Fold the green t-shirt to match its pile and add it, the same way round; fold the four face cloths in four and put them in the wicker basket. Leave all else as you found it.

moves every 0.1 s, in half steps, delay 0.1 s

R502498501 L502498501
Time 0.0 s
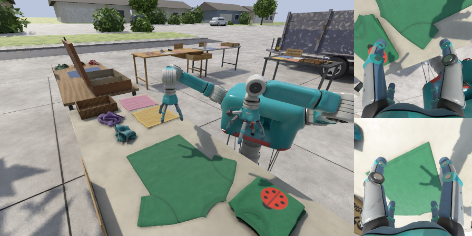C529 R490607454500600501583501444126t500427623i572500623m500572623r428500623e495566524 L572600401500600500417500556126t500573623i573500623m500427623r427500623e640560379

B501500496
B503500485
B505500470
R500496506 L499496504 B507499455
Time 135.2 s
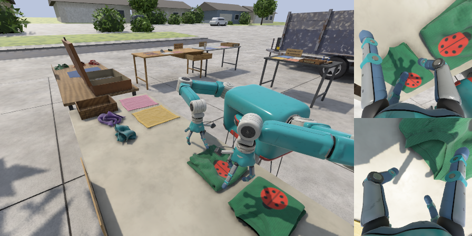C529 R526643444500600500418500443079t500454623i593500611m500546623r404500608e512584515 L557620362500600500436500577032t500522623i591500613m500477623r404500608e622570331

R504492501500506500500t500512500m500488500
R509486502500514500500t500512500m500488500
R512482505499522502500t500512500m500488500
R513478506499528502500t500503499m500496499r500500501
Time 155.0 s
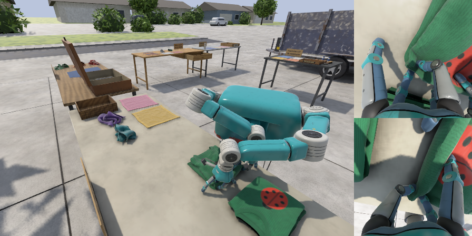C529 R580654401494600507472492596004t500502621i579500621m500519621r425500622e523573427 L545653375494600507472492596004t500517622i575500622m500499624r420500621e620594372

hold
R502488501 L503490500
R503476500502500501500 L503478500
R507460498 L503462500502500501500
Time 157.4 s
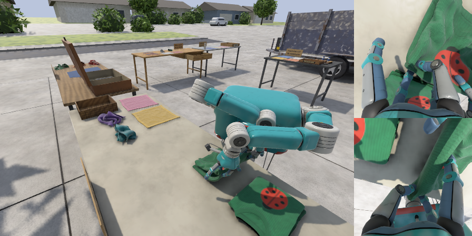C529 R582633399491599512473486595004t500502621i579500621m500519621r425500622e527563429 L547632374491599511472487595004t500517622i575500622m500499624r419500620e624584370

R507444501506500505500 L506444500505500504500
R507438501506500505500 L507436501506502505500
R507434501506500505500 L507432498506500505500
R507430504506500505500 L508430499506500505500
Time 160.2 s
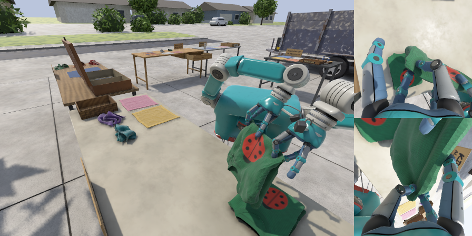C529 R570582382450586495416453526003t500502621i579500621m500518621r425500622e551539442 L574581340451587494415454526004t500516622i575500622m500499624r419500620e664563361

R476496451498472509500 L513498459499472510500
R476498454497474510500 L511498465498474509500
R473498454497476510500 L508496465497476510500
R472498456497478510500 L506498465495478509500t500482490
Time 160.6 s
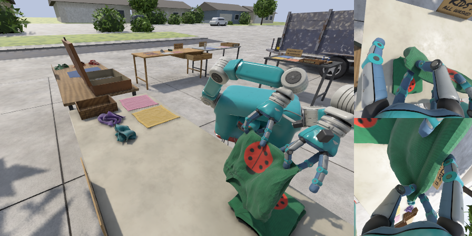C529 R564582371446583483416447509003t500502621i579500621m500518621r425500622e551542439 L577581331447583482415448509004t500516622i575500622m500499624r419500620e669564360

R472500456494480510500 L506500465495480509500
R473500454494480510500 L503498466494480510500
R475498455494480510500 L500498469494480510500
R475500458495480509500 L498500472495482509500
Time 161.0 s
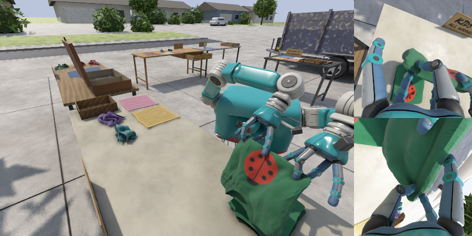C529 R558583360444578472419441498003t500502621i579500621m500518621r425500622e549545437 L577581322444578471419441498004t500516622i575500622m500499624r419500620e671565360

R475498461495482509500 L496500473495482509500
R479498466496486507500 L495500478495484509500
R483500473496488507500 L496500483496488507500
R487498481496490505500 L497500487499492504500
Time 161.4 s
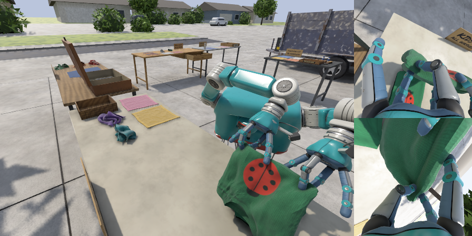C529 R552583351443573463424436490003t500502621i579500621m500518621r425500622e547547435 L576582316444573461424436490004t500516622i575500622m500499624r419500620e671566360

R492498488497494503500 L496498492499494502500
R495498493 L498496496499496502500
R500498497499498502500
hold
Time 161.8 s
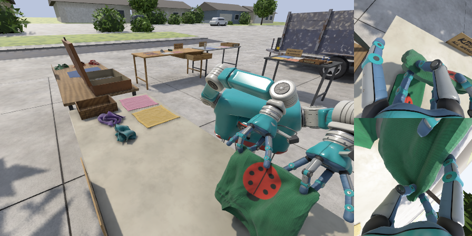C529 R550583348443572459426434488003t500502621i579500621m500518621r425500622e547549434 L575582314444572459425435488004t500516622i575500622m500499624r418500620e670566359

R500496503
hold
hold
hold
hold
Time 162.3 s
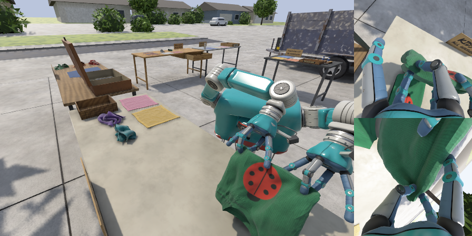C529 R550583348443571459426434488003t500502621i579500621m500518621r425500622e546548434 L575582314444572459425435488004t500516622i575500622m500499624r418500620e670566359

R502496504
hold
hold
hold
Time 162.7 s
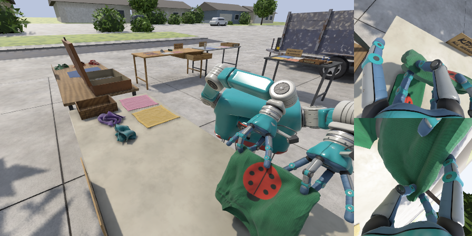C529 R550583349443571459426434488003t500502621i579500621m500518621r425500622e546548434 L575582314444572459425435488004t500516622i575500622m500499624r418500620e670566359

hold
hold
hold
hold
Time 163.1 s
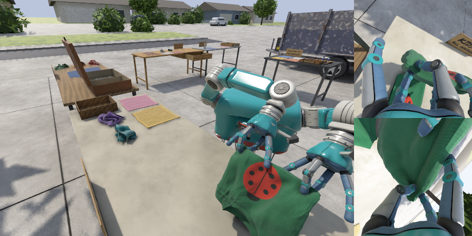C529 R550583349443571459426434488003t500502621i579500621m500518621r425500622e546548434 L575582314444572459425435488004t500516622i575500622m500499624r418500619e670566359

hold
hold
hold
hold
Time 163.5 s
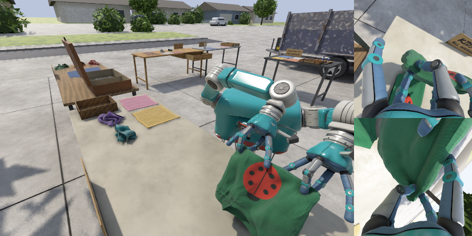C529 R550583349443571459426434488003t500502621i579500621m500518621r425500622e546548434 L575582314444572459425435488004t500516622i575500622m500499624r418500619e670566359

hold
hold
hold
hold
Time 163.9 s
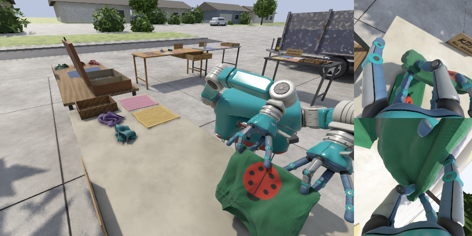C529 R550583349443571459426434488003t500502621i579500621m500518621r425500622e546548434 L575582314444572459425435488004t500516622i575500622m500499624r418500619e670566359

hold
hold
hold
hold
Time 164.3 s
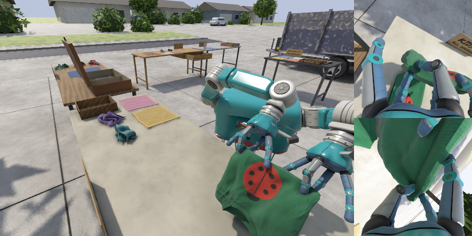C529 R550583349443571459426434488003t500502621i579500621m500518621r425500622e546548434 L575582314444572459425435488004t500516622i575500622m500499624r418500619e670566359

R502500504 L502502504
R503504505 L503506505
R505512507501502498500 L506514505e514500502
R509522511 L509522508500502500500
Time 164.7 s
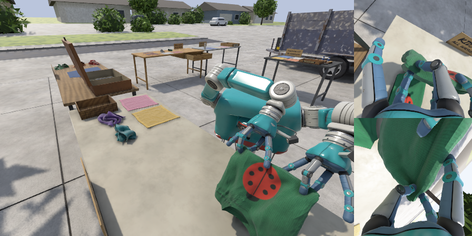C529 R551584349443571459426434488003t500502621i579500621m500518621r425500622e546548434 L575583315444572459425435488004t500516622i575500622m500499624r417500619e671566359

R513532516 L512530513
R516534519500502500500 L517538514502502501500
R519536518501502498500 L519538518503502500500
R523538519503502497500 L521538518503502497500
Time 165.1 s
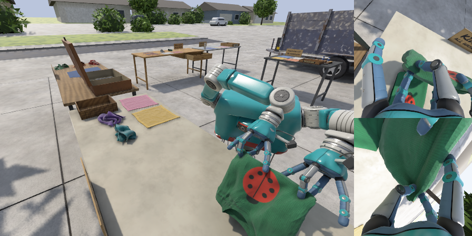C529 R553591352443572460425435489003t500502621i579500621m500518621r425500622e545549434 L578590317443572460425434489004t500516622i575500622m500499624r417500619e676568359

R524536521504500495500 L524534518504500495500
R529534522505500494500 L527534520505500494500
R530532523504500493500 L530532523505500494500
R530530523504500493500 L530532523505500494500
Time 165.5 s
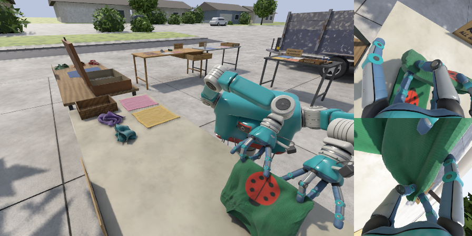C529 R558600356445575462423438488003t500502621i579500621m500518621r425500622e545550434 L583599320445575462423437487004t500516622i575500622m500499624r417500619e682570358

R530530523506500492500 L530530523504500493500
R533532523506500492500 L532530524505500491500
R530530523505500494500 L533530523506500492500
R530530523505500494500 L532530524506500492500
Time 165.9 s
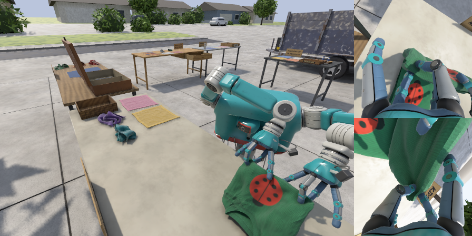C529 R565607360450579465419443486003t500502621i579500621m500518621r425500622e545551433 L590607325450579464420442486004t500516622i575500622m500499624r417500619e687572359

R530532523506500490500 L530532523508500491500
R530532523507500488500 L529532522509500489500
R529530522507500488500 L529532522507500488500
R529532522509500489500 L529532522507500488500
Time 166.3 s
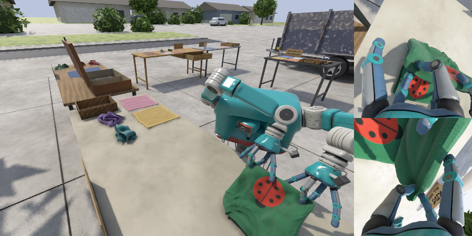C529 R572615365455584469416449483003t500502621i579500621m500518621r425500622e546553431 L596614330455584469416449482004t500516622i575500622m500499624r417500619e692573359

R529532522510500488500 L529532522509500489500
R530532520509500486500 L529532522510500488500e510500503
R529534522507500488500 L529532522509500486500
R529532522507498488500 L529530522509500486500
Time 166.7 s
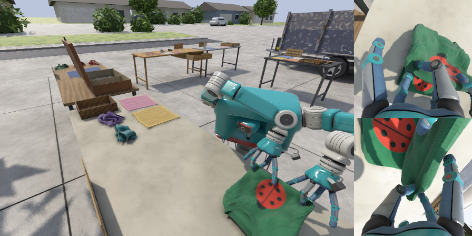C529 R579623370464590475411458480003t500502621i579500621m500518621r425500622e545556429 L603623334463589475412458479003t500516622i575500622m500499624r417500619e694574360

R529532522509498486500 L529534522509500486500
R527534520512500486500e490530484 L529534522509500486500
R527534520512500486500e488540480 L529534522512500486500
R527534520510500485500e487536484 L527532520512500486500
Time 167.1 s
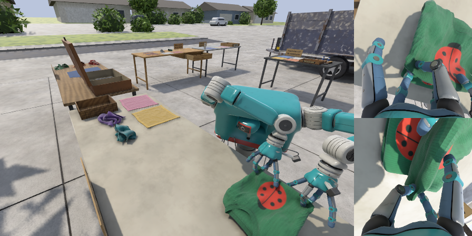C529 R585631374473594481408469477003t500502621i579500621m500518621r425500622e544561427 L609631339472594481408468477003t500515622i575500622m500499624r417500619e696575360

R526532519510500485500e489530488 L526532519510500485500
R523526516509500486500 L523526516509500486500
R518522515507500488500 L517522514507500488500
R514516512506500490500 L514516512506500490500
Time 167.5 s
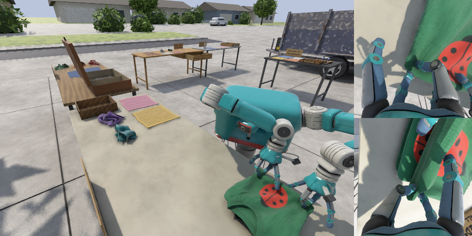C529 R591638378483598488405481475003t500501621i579500621m500518621r425500622e542568424 L615638343483598488405480475003t500515621i575500622m500498624r417500619e696577360

R508510506504500493500 L509510508506500492500
R505504504504500495500 L506504505504500495500
R503500503 L503500503
hold
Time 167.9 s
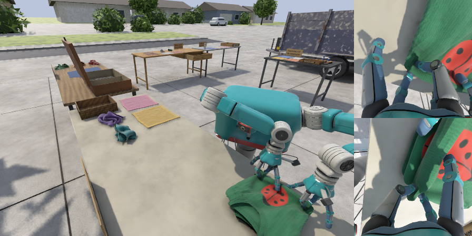C529 R593641380489599492404487475003t500501621i579500621m500518621r425500622e540570423 L617641344488599492404487475003t500515621i575500622m500498625r417500619e695578359

hold
hold
R503502503501500498500 L503502503501500498500
R505506504503500497500 L505506504503500497500
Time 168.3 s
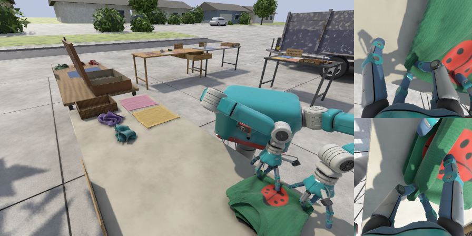C529 R593641380489599493404487475003t500501621i579500621m500518621r425500622e541571423 L617641345489599492404487475003t500515621i575500622m500498625r417500619e694578359

R506506505503500497500 L506506505503500497500
R505504504501500496500 L505504504503500497500
R503502505 L505502504
R500500503
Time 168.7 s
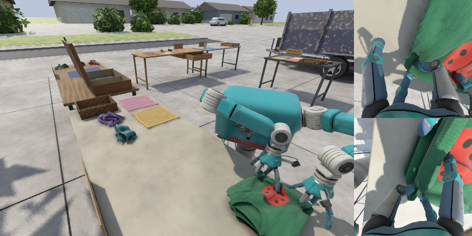C529 R594643380492599494404490475003t500501621i579500621m500518621r425500622e540572422 L618643345491599494404490475003t500515621i575500622m500498625r417500619e694578359

hold
hold
hold
hold
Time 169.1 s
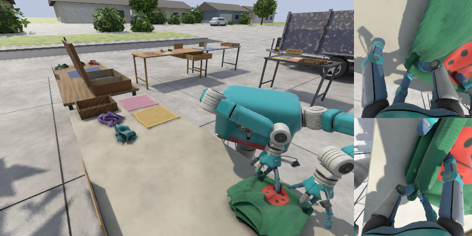C529 R594643381492600494404491475003t500501621i579500621m500518621r425500622e540572422 L618643345491599494404490475003t500515621i575500622m500498625r417500619e694578359

Rt500512490i501500499m500480489r498500499 Lt500486492i502500499m500525479r497500498
Rt500496498i508500495m500492496r490500495 Lt500497498i510500495m500505492r493500495
Rt500477501i511500493m500506501r488500494 Lt500510501i515500491m500482498r489500491
Rt500472502i511500493m500512503r486500491 Lt500515502i512500493m500474499r490500493
